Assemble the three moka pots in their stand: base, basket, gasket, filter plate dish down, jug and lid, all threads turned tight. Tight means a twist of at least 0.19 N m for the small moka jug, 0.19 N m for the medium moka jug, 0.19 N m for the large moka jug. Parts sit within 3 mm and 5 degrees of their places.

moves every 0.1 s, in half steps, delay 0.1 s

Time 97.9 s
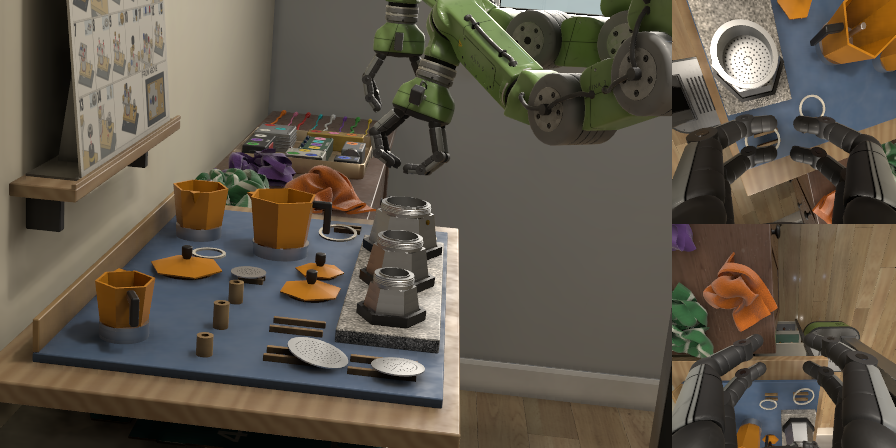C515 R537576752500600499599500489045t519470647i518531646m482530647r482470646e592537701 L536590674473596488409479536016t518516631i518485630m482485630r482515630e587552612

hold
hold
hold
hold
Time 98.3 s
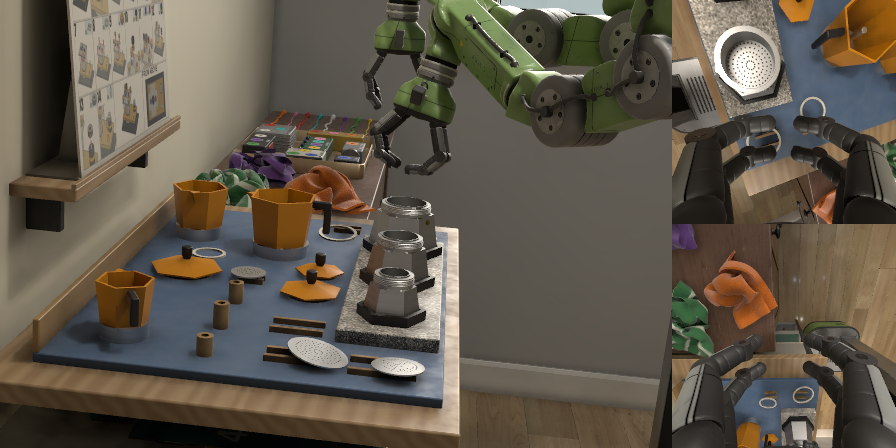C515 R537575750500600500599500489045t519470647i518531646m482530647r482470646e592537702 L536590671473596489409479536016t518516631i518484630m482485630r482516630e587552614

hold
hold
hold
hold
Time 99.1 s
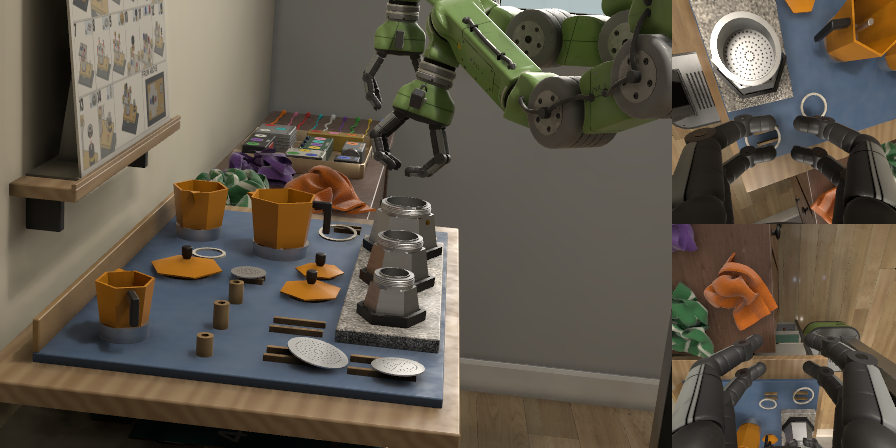C515 R537575751500600500599500489045t519470647i518531646m482530647r482470646e592537703 L536592674476597492408480533016t518516631i518484630m482484630r482516630e587553614

L507572556534478480500
L506572552532478480500
L507562539524484485500
L505546522515490492500
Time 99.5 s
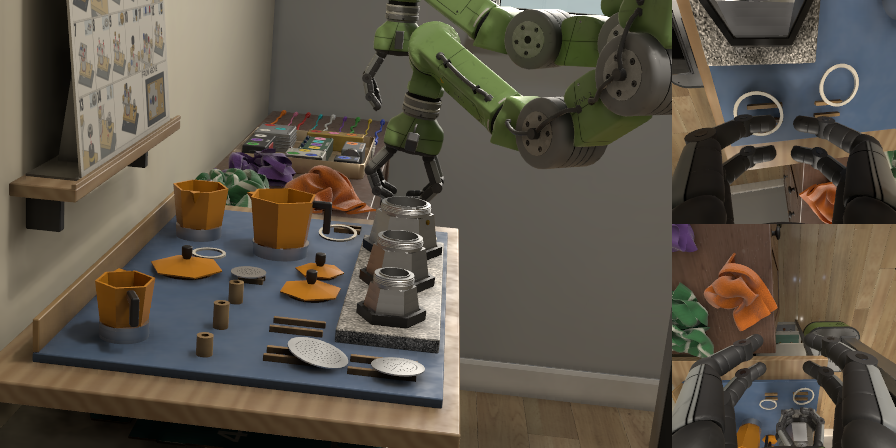C515 R537575751500600499599500489045t519470647i518531646m482530647r482470646e592537703 L538607686488599509402487515016t518516631i518484630m482484630r482516630e584560615

L501532510508496497500
L500516504504500500500
hold
L502500498
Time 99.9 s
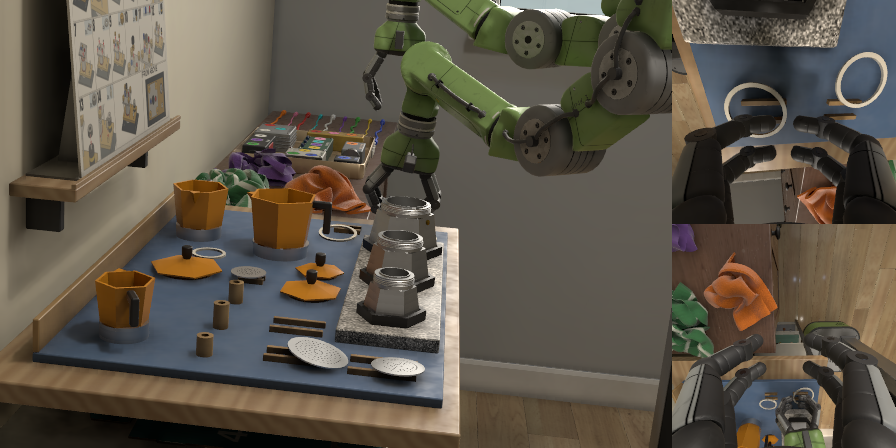C515 R537575751500600499599500489045t519470647i518531646m482530647r482470646e592537703 L538613689491599513401489512016t518516631i518484630m482484630r482516630e584562615

hold
hold
hold
L500510500
L498522502
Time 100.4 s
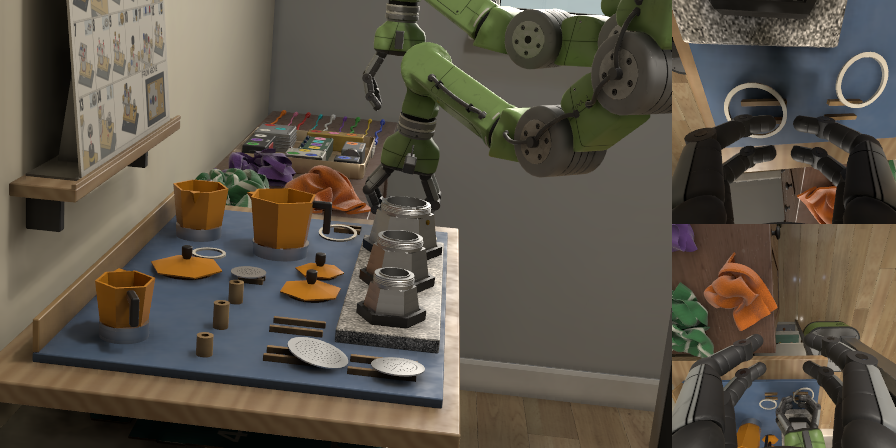C515 R537575751500600499599500489045t519470647i518531646m482530647r482470646e592537703 L538613688491599514401489512016t518516631i518484630m482484630r482516630e584563615

L498524502
L498518500500500502500
hold
L502502498
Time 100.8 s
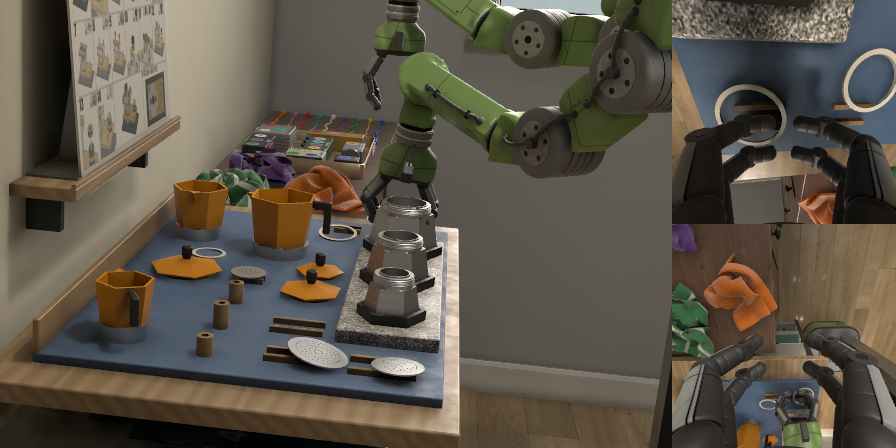C515 R537575751500600499599500489045t519470647i518531646m482530647r482470646e592537703 L537617689490599513401489512016t518516631i518484630m482484630r482516630e584563615

hold
hold
Lt500496500i500502500m500502500r500497500
Lt500494500i500505500m500504500r500495500
Lt500494500m500504500
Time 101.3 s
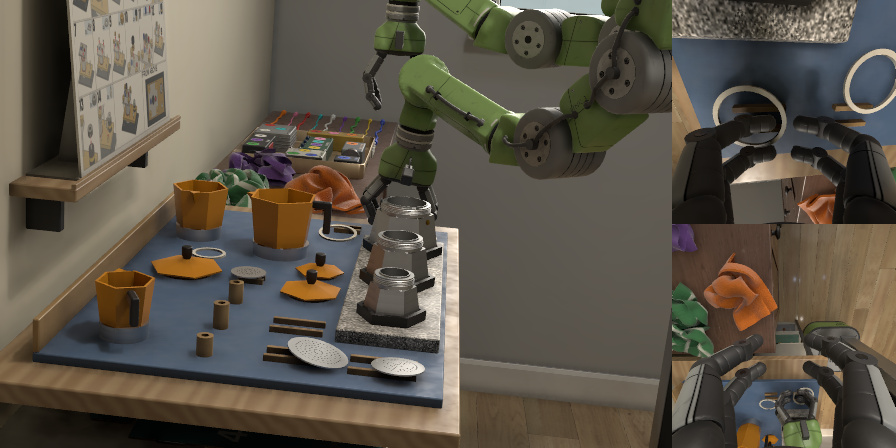C515 R537575751500600499599500489045t519470647i518531646m482530647r482470646e592537703 L537618689490599513401488512015t518515631i518484630m482485630r482515630e584563615

Lt500496500i500505500m500504500r500495500
Lt500497500i500505500m500504500r500495500
Lt500497500i500505500m500505500r500495500
Lt500496500i500505500m500505500r500495500
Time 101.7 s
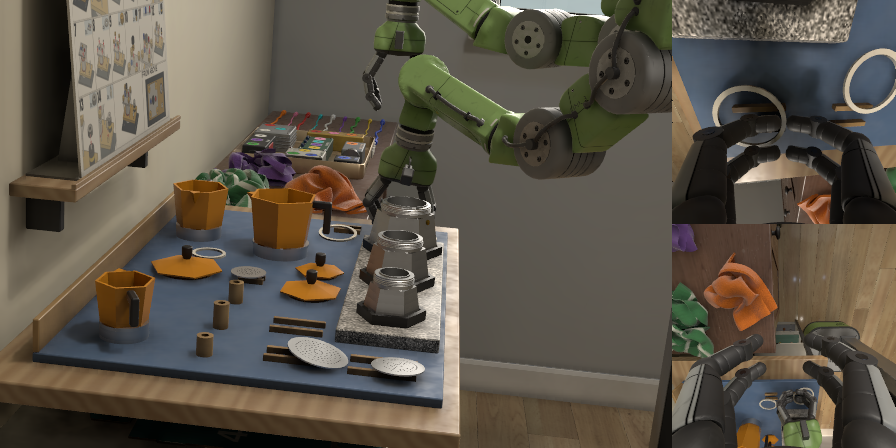C515 R537575751500600499599500489045t519470647i518531646m482530647r482470646e592537703 L537618689490599513401488512003t518509631i518490630m482490630r482509631e584563615

Lt500496500i500500501m500505500
Lt500500499i500502499m500501499r500498499
Lt500500498i500503497m500501498r500498498
Lt500498498i500506497m500503498r500496498
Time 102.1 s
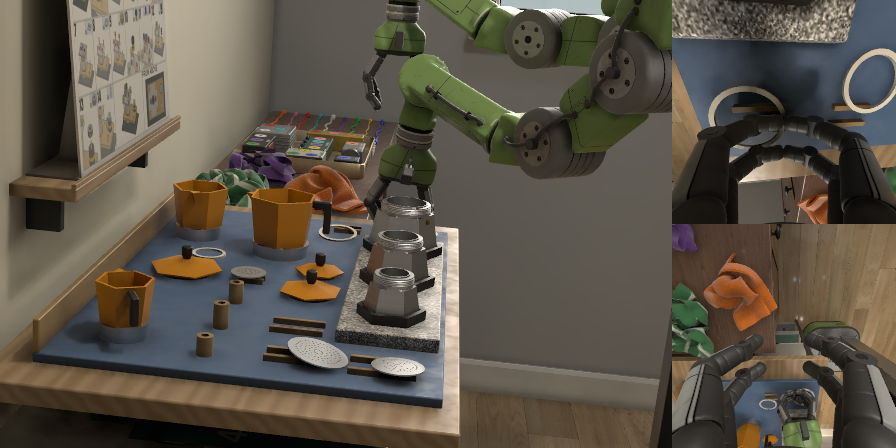C515 R537575751500600499599500489045t519470647i518531646m482530647r482470646e592537703 L537618689490599513401488512000t518507632i518491631m482493631r482506631e584563615

Li500504499
hold
hold
hold
L503478494
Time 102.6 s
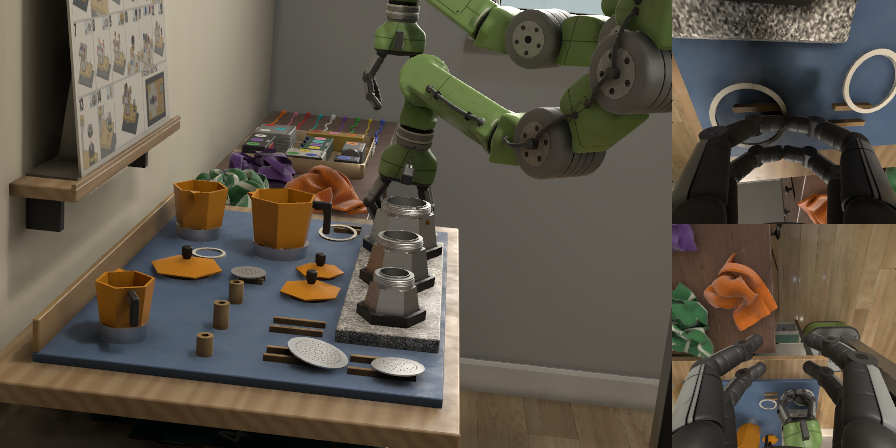C515 R537575751500600499599500489045t519470647i518531646m482530647r482470646e592537703 L537618689490599513401488512000t518508631i518493631m482493630r482505631e584563615

L503450488500500498500
L495418476500500496500
L485400461499500492500
L478402436499500490500
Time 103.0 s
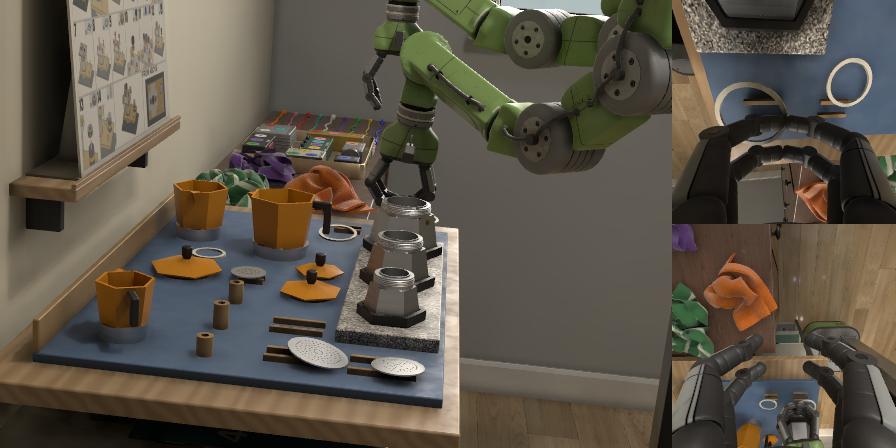C515 R537575751500600499599500489045t519470647i518531646m482530647r482470646e592537703 L537606686492599513401490512000t518507631i518493631m482493630r482505631e584562615

L475416412499500490500
L473444394499500490500
L475468390497500492500
L480490402497500492500
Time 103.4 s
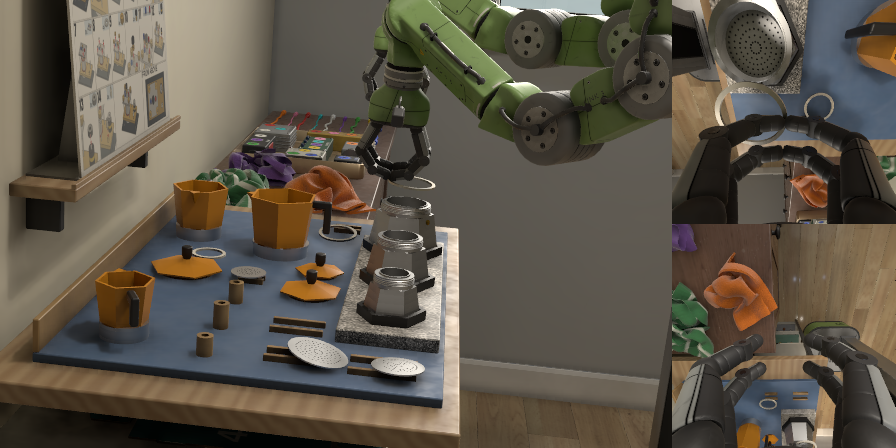C515 R537575751500600499599500489045t519470647i518531646m482530647r482470646e592537703 L531591668498599514401497512000t518507631i518493631m482493630r482505631e582557608

L485502421497500494500
L490514453
L498522480
L501518494
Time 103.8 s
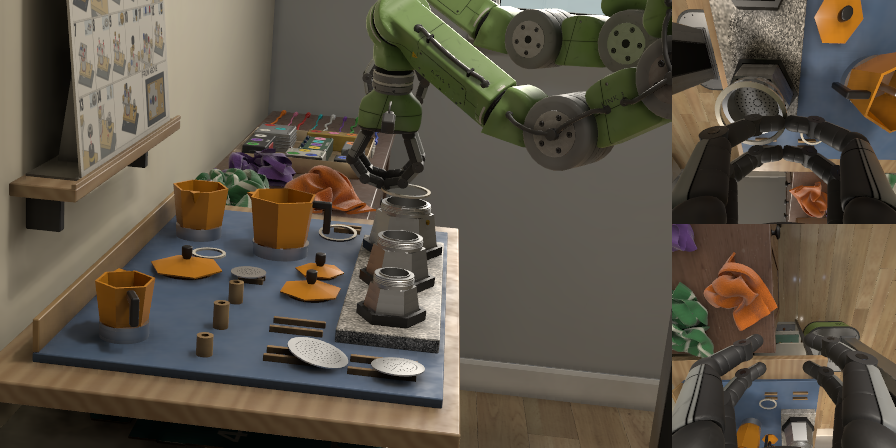C515 R537575751500600499599500489045t519470647i518531646m482530647r482470646e592537703 L529592655501599513401500513000t518507631i518493631m482493630r482505631e583557601

hold
L502500498t500498499i500504497
L502500498
hold
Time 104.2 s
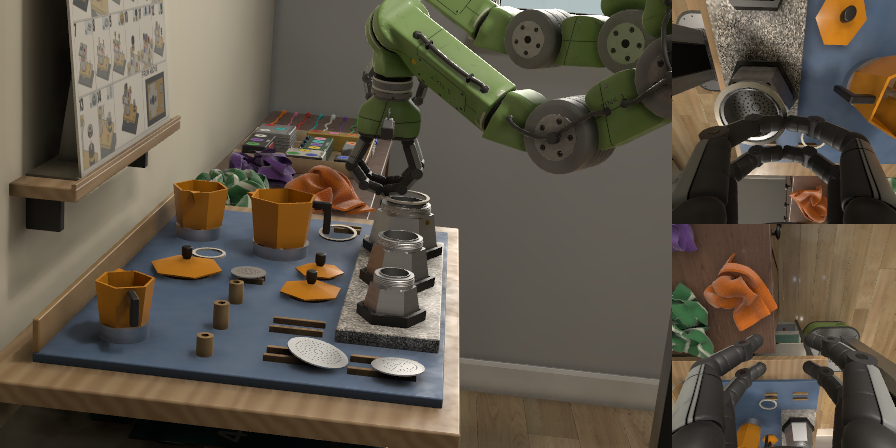C515 R537575751500600499599500489045t519470647i518531646m482530647r482470646e592537703 L529594655501599512401500512000t518507631i518493631m482493630r482505631e584558600

hold
hold
L504500502
L508502503
L506506501
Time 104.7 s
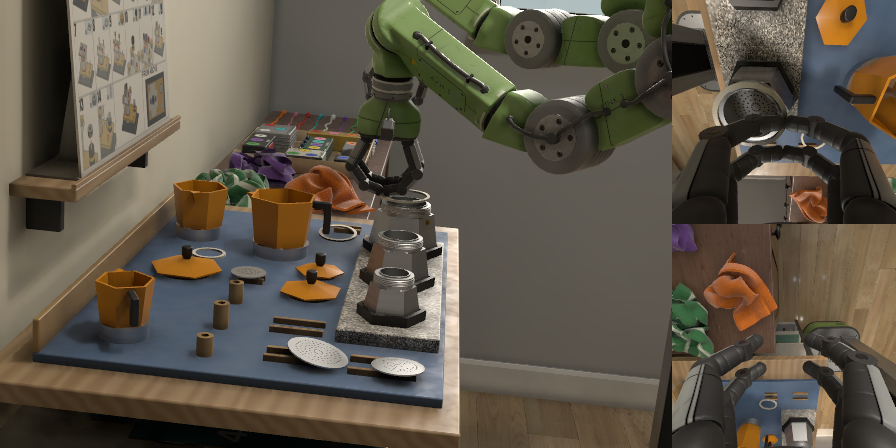C515 R537575751500600499599500489045t519470647i518531646m482530647r482470646e592537703 L529594655501599512401500512000t518507631i518493631m482493630r482505631e584558601

L504510500
L502508498
hold
hold
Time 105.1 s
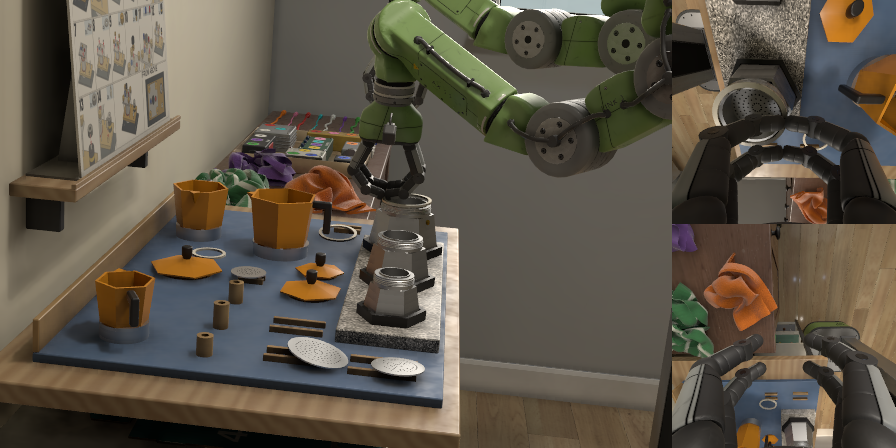C515 R537575751500600499599500489045t519470647i518531646m482530647r482470646e592537703 L529596655501599512401500512000t518507631i518493631m482493630r482505631e584559600

Li500503498m500502499r500498499
Lt500499500i500501500m500501500r500499500
Lt500501500i500499500m500499500r500501500
Lt500502500m500499500r500501500
Lt500503500i500497500m500498500r500503500
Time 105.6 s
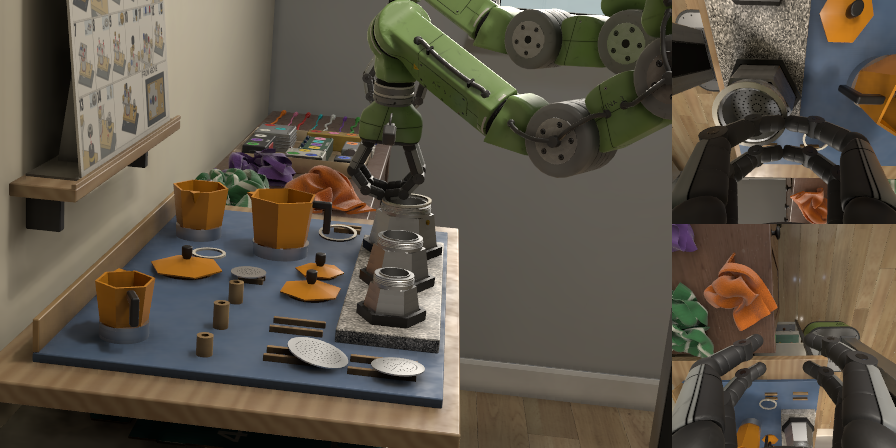C515 R537575751500600499599500489045t519470647i518531646m482530647r482470646e592537703 L529596655501599512401500512000t518508631i518493631m482492631r482506631e584559600

Lt500505500i500495500m500495500r500506500
Lt500506500i500492501m500494500r500508500
Li500492501
Li500496500
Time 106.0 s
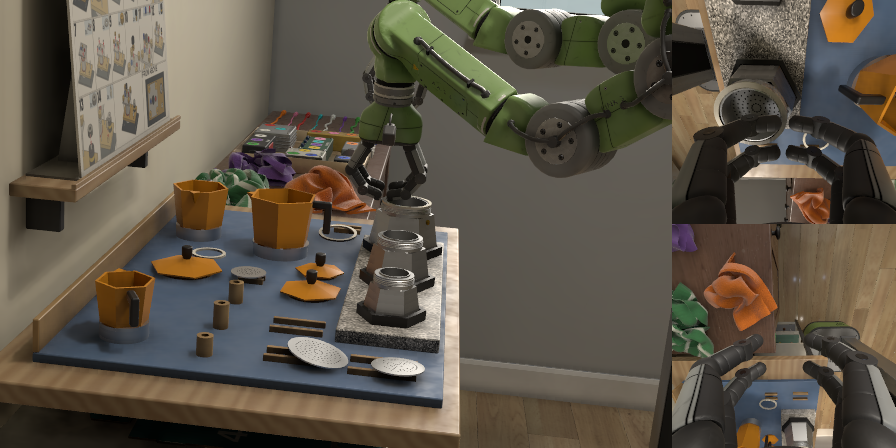C515 R537575751500600499599500489045t519470647i518531646m482530647r482470646e592537703 L529596655501599512401500512008t518513631i518488631m482488631r482511631e584559600

hold
hold
Li500501500
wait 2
L500480502t500501500i500499500m500499500r500501500
L497464510
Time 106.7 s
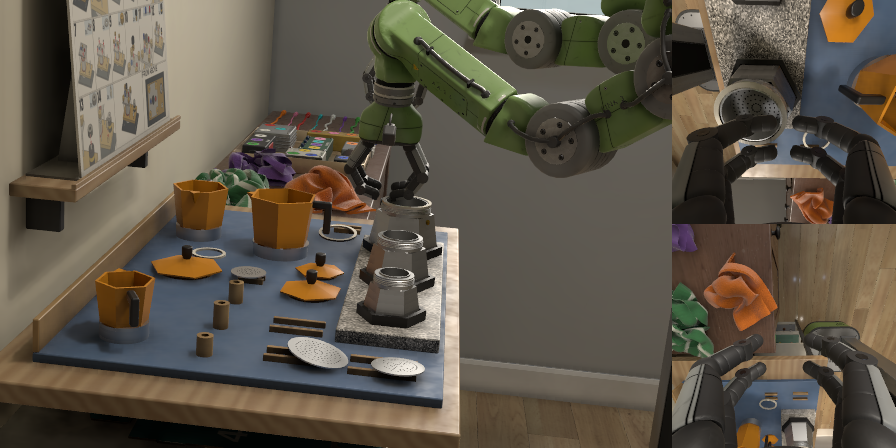C515 R537575751500600499599500489045t519470647i518531646m482530647r482470646e592537703 L529596655501599512401500512014t518515631i518485631m482485631r482515631e584559600

L487464540m500499500
L476482571502500498500
L470516586
L472550584
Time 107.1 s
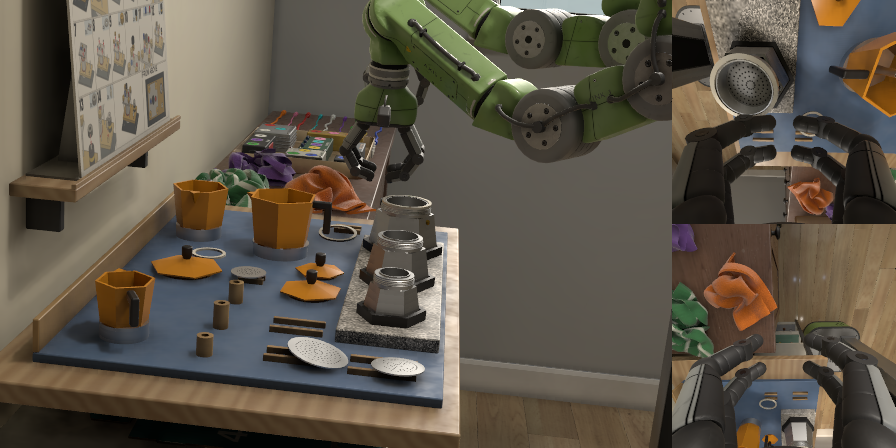C515 R538575751500600500599500489045t519470647i518531646m482530647r482470646e592537703 L527590663502599512401500512016t518516631i518484631m482485631r482516631e579555607

L478570567
L486574550504498502500
L494570531
L500560518504500502500
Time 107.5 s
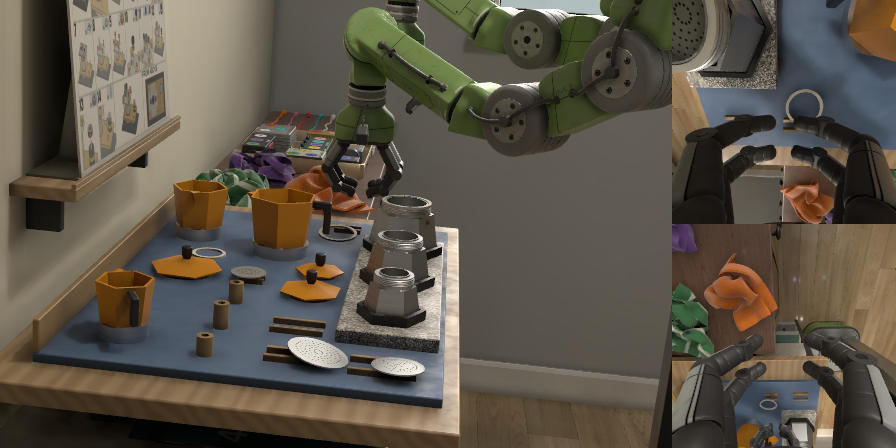C515 R537575752500600499599500489045t519470647i518531646m482530647r482470646e592537703 L521603678503599512401502512016t518516631i518484631m482484631r482516631e572557616

L503544508
L502530502
L500514500
L502506498
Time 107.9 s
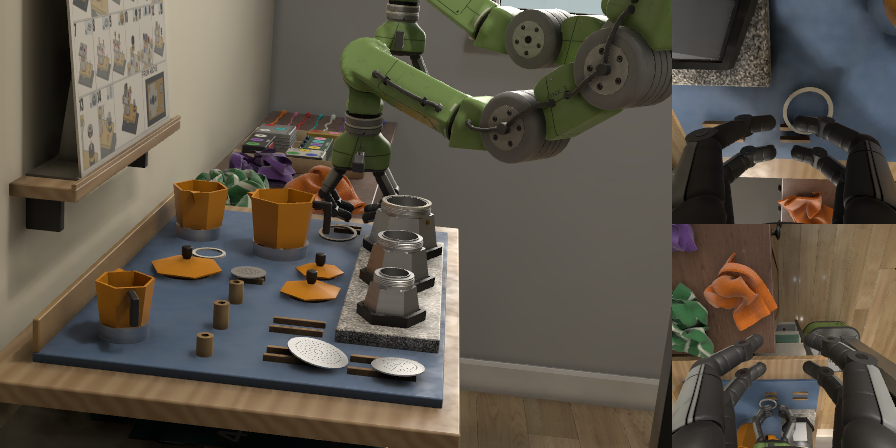C515 R537575751500600500599500489045t519470647i518531646m482530647r482470646e592537703 L521613681503599513401501512016t518516631i518484631m482484631r482516631e572559617

hold
hold
hold
L502510500
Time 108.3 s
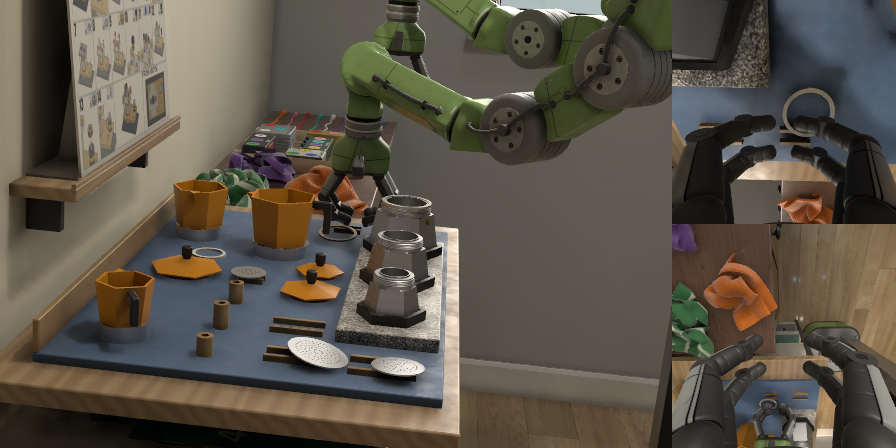C515 R537575751500600499599500489045t519470647i518531646m482530647r482470646e592537703 L521614681503599514401501512016t518516631i518484631m482484631r482516631e573559617

L502522502
L502524502
L502518500
L502510498
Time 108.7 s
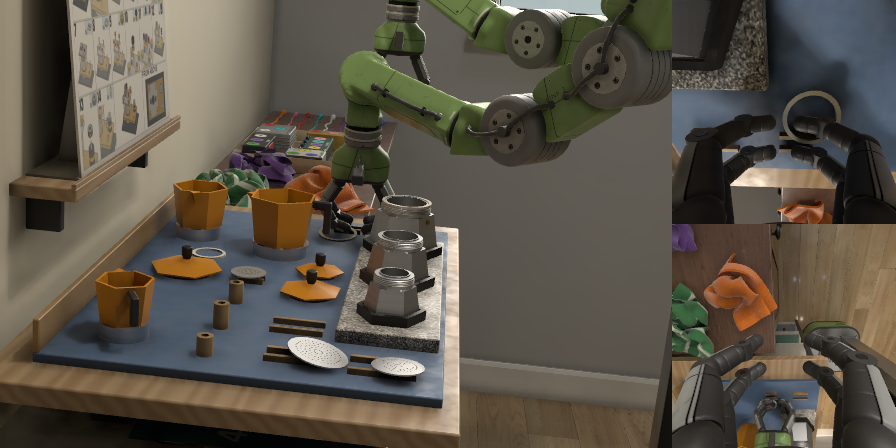C515 R537575751500600499599500489045t519470647i518531646m482530647r482470646e592537703 L521618682503599514401501512016t518516631i518484631m482484631r482516631e573560617

hold
hold
hold
Lt500494500i500505500m500505500r500494500
hold
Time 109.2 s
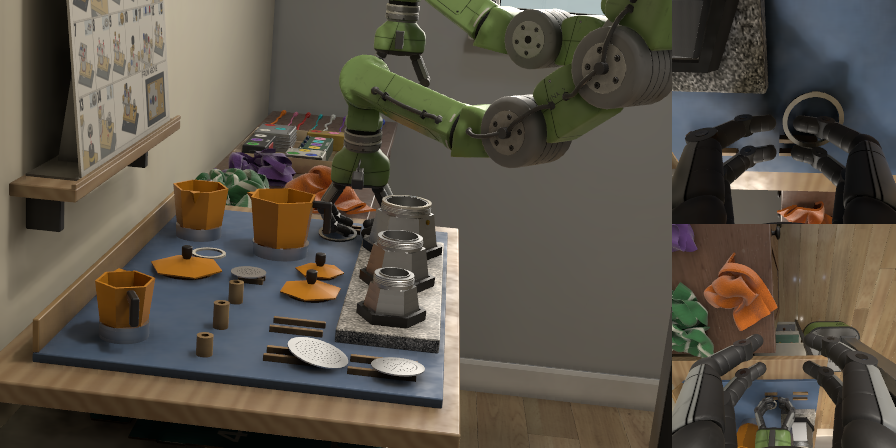C515 R537575751500600499599500489045t519470647i518531646m482530647r482470646e592537703 L521619682502599514401501512016t518516631i518484631m482485631r482516631e573560617

Li500505500m500505500r500494500
Lt500496499i500505499m500506499r500494499
Li500505500m500506500r500494500
Lt500496500i500505500m500505500r500495500
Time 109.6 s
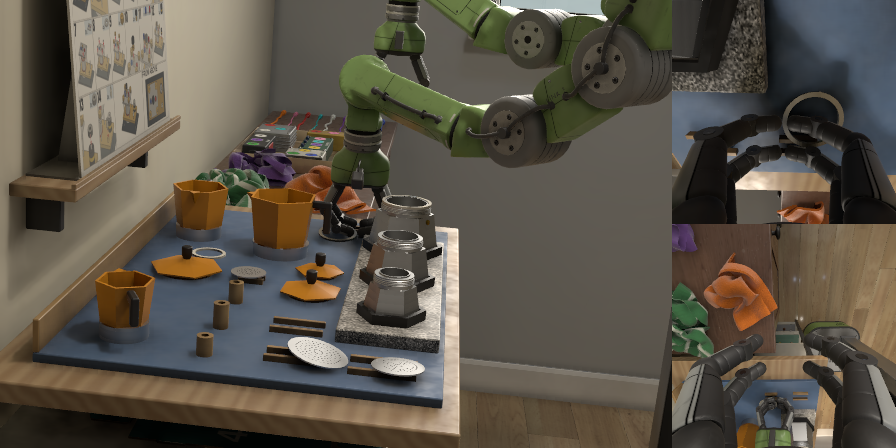C515 R537575751500600499599500489045t519470647i518531646m482530647r482470646e592537703 L521619682502599514401501512003t518509631i518490630m482491631r482508631e573560617

Lt500497500i500505500m500504500r500497500
Lt500500499i500502499m500502499r500497498
Lt500500498i500503497m500503497r500496497
Lt500498498i500504497m500505497r500495497
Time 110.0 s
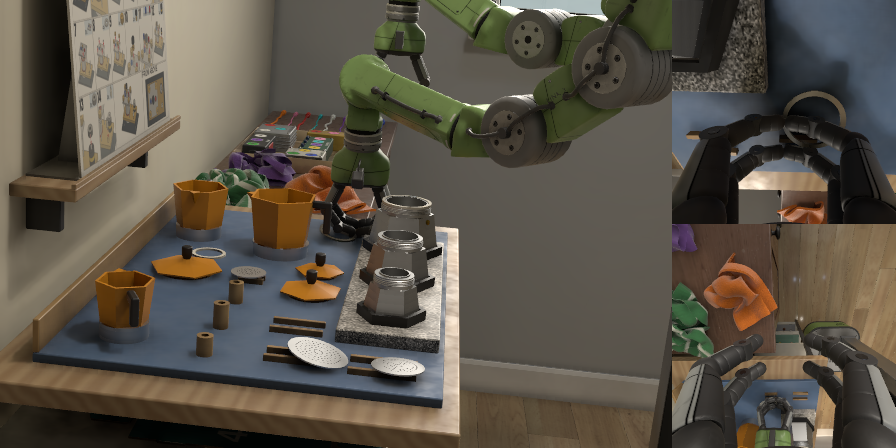C515 R537575751500600499599500489045t519470647i518531646m482530647r482470646e592537703 L521619682502599514401501512000t518508631i518493631m482493632r482506632e573560617

Li500503499
hold
Lm500504498
hold
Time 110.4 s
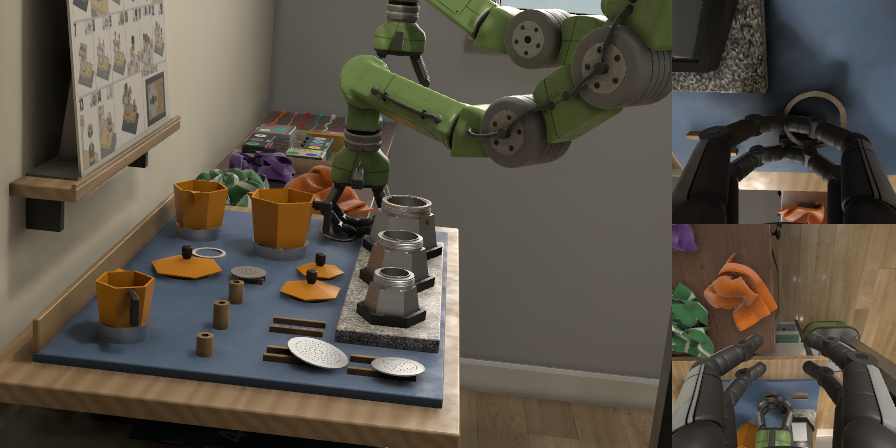C515 R537575751500600499599500489045t519470647i518531646m482530647r482470646e592537703 L521619682502599514401501512000t518508631i518493631m482494631r482506631e573560617

hold
L502476498
L504450496
L508422483
L516408464498500500500
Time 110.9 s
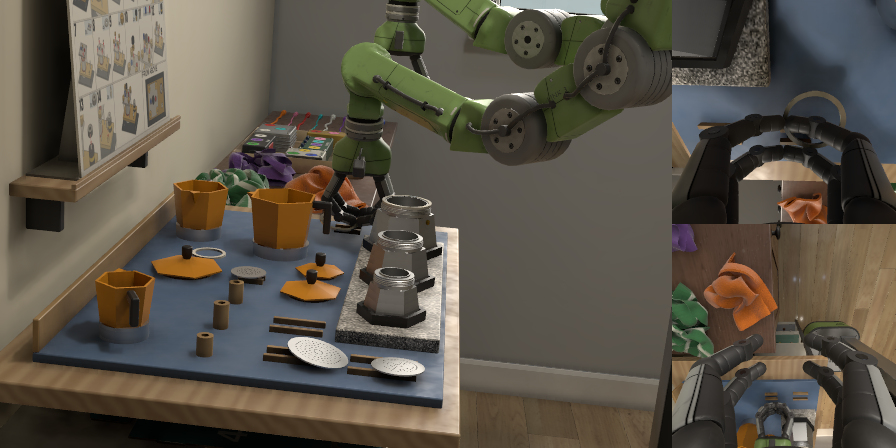C515 R537575751500600499599500489045t519470647i518531646m482530647r482470646e592537703 L522612681502599514401501512000t518508631i518493631m482494631r482506631e573560617

L525408441494500501500
L537420419492500499500
L541438403492500499500
L541456390490500499500
